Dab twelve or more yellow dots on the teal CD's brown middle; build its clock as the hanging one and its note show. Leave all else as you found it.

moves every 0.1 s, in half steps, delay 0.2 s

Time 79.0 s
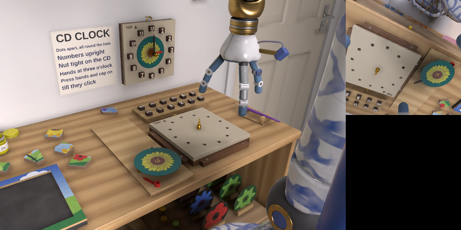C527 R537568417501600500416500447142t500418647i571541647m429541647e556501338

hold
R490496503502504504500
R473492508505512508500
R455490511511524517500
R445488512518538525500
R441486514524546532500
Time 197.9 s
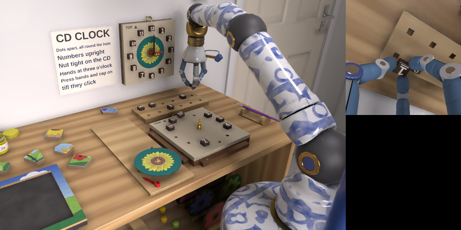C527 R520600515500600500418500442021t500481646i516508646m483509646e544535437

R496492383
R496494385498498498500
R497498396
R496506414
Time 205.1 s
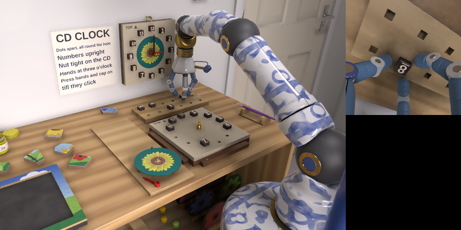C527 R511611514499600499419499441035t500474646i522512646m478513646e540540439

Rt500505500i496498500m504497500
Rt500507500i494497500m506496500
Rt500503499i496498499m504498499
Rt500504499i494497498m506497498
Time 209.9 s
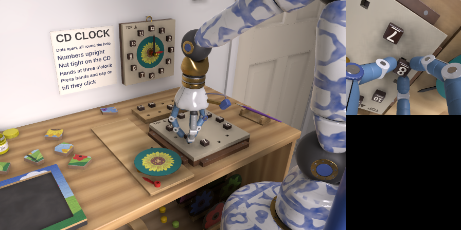C527 R511605430498600500420498440021t500481646i516509645m484509645e567502385

R500512500
R500510500
R500510500
R500508500i495499499
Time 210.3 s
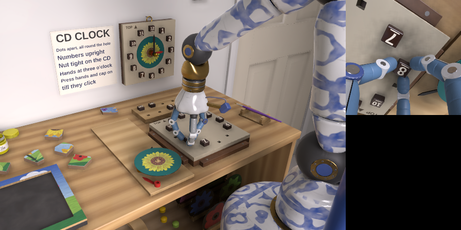C527 R511608430497600500420498440021t500482646i516509645m484509645e566502386

R500498500m504498499
Ri496499499
R500500500t500501500i495499498
hold
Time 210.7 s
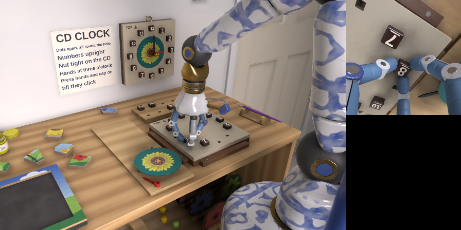C527 R511608430497600500420498440021t500482645i516510646m484509645e566502386

hold
Rm505499498
hold
hold
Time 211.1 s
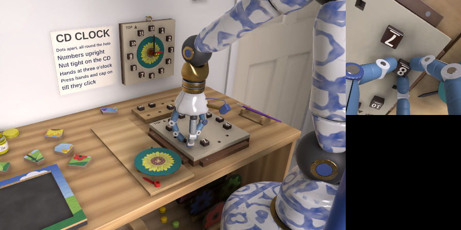C527 R511608430497600500420498440021t500482646i516510646m483509646e566502386

hold
Rt500501500i498499499m503499499
Rt500501500i499500500m501500500
Rt500499500i501500500m499500500
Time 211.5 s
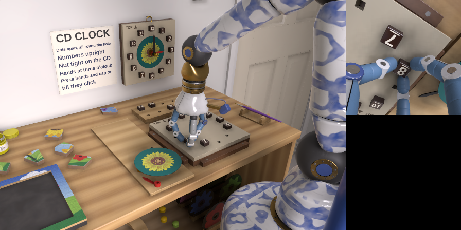C527 R511608430497600500420498440021t500482646i516510646m484509646e566502386

Rt500498500i501501500m498501500
Rt500497500i502501500m498501500
Rt500496500i502502500m498502500
Rt500495500i503502500m497502500
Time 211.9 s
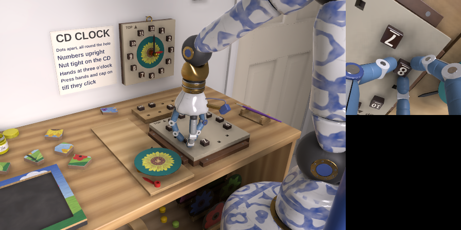C527 R511608430497600500420498440023t500481646i517510646m482510646e566502386

Rt500495500
hold
Rt500497501
hold
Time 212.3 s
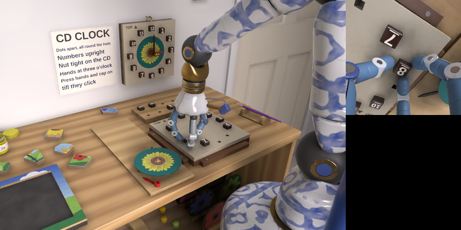C527 R511608430497600500420498440030t500477645i519512646m479512646e566502386

Rt500499501
R500490500
R500472500
R497456516i501500500
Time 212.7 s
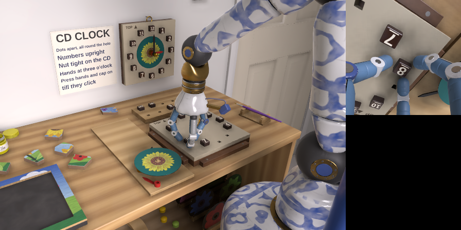C527 R511608430497600500420498440032t500475646i520512646m479512646e566502386

R491448545i502501500m499501500
R484456577
R481478599500502498500i502501500
R478496609i501500501
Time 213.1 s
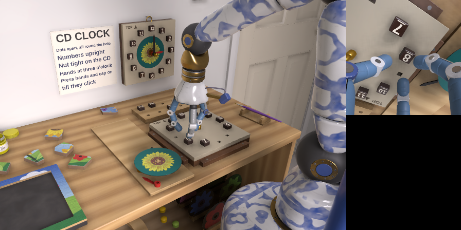C527 R510600434497600501420498440034t500474646i521512646m479512646e567502386

R478502615500502498500
R478502615
R478504617
R478504613502500498500
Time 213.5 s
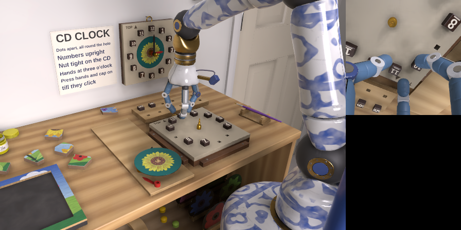C527 R506597456499600500420499441036t500474646i523513646m478513646e555506396

R480504609
R481508597
R484516577
R490524553
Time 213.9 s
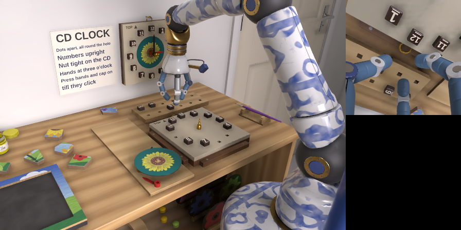C527 R502598479500600499420500441036t500474646i522513647m478513646e543516412

R494530526
R500526506502502500500
R500516498
hold
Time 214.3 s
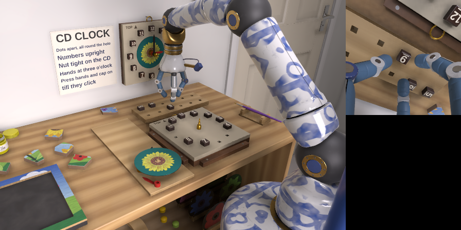C527 R500602491500600500420500441036t500474646i522513647m478513646e539524421

hold
hold
R496508500
R492518499500498500500
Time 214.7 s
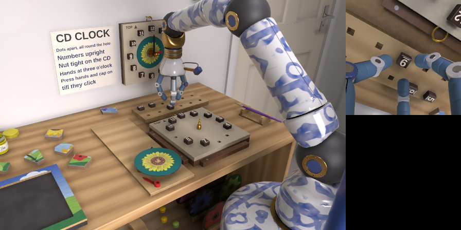C527 R500605491500600500419500441036t500474646i522513647m478513646e539524421

R492522499
R496522500
R498522500
R500520500e492506499
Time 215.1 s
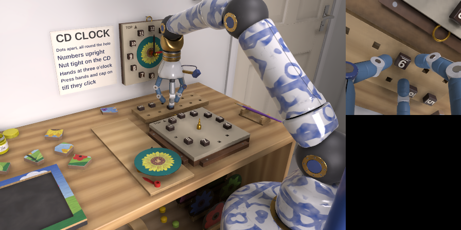C527 R499608491500600500420500441036t500474646i522513647m478513646e538525422

R502512500e492504497
hold
hold
hold
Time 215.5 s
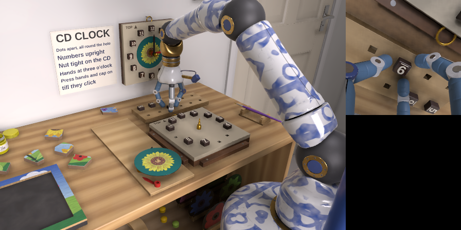C527 R499611491500600500420500440035t500474646i522513647m478513646e536526422

Rt500502500i497498500m501499500
Rt500508500i496497500m506496500
Rt500509500i495497500m508495500
Rt500504500i495497500m504498500
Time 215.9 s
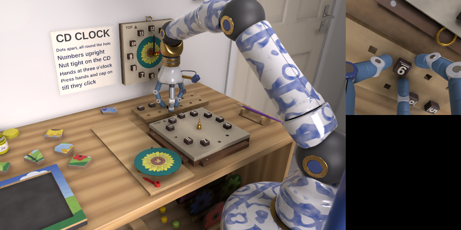C527 R499611491500600500420500441035t500475646i522513647m478513646e536526422

Rt500503500i495498500m504498500
Ri497499499m502499499
Rt500504498i495497497m505497497
hold
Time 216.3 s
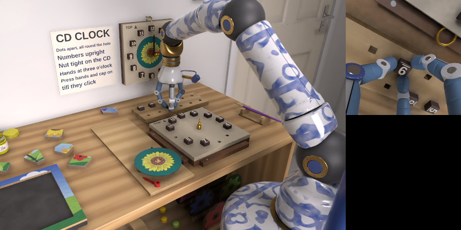C527 R499611491500600500420500441022t500482646i517510647m483509647e536526422

Rt500505498i494497497m506497498
Rt500504499
R500496500
R498480500i494498498m506498498
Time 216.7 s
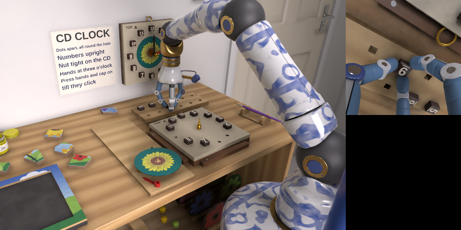C527 R499611491500600500420500441020t500483646i516509646m484508646e536526422

R498460496
R502440474
R506430446m507498497
R506446410i494499498
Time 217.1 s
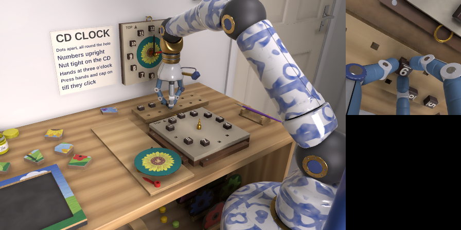C527 R498607491500600500420500441018t500485646i516508646m484508646e537525421

R508472388
R509488376t500501500m507499498
R511492374
R509496378i494500498
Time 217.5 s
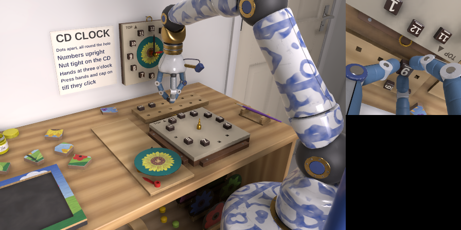C527 R499597474500600501420500441017t500486645i516508646m484508646e544514408

R508496382m507500497
R507502396
R506508414
R504522450
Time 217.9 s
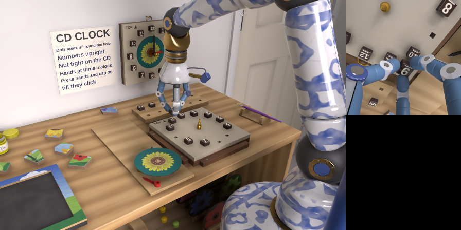C527 R501596449500600501420501441017t500486646i516509646m485508646e555505394

R501530480t500499500
R500522496i493499498
R500508500
Rt500502499i494497497m505498498
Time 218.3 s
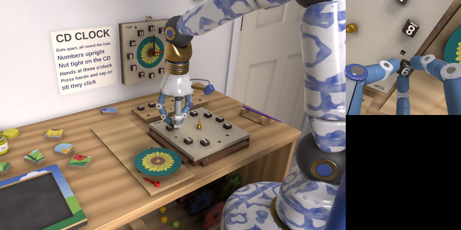C527 R502600438500600501420501441017t500486646i517509646m485508646e559504389

Ri494497497
hold
R502500500
R502504502498500502500
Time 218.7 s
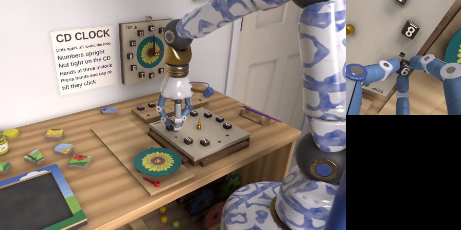C527 R502601438500600500420500441017t500486645i517508646m485507646e559504390

R502506502496500504500i494499498
R504508504494500504500m506499498
R504508504494500504500
R504510504496498506500
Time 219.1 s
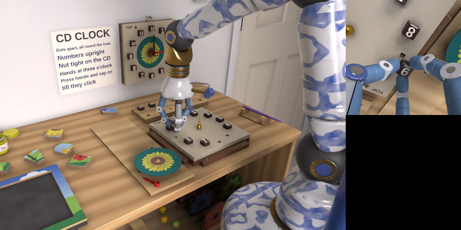C527 R502601438499600499420499441017t500486645i517508646m484507646e559504390

R504510502496498506500
R504508502496498504500
R502508504496500504500
R502510502
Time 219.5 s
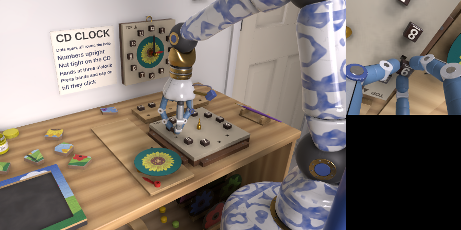C527 R503603438496600495420494440017t500486645i517508646m484507646e558504391

R502510500498500502500
R500510500
R500510500
R500512500m507500498
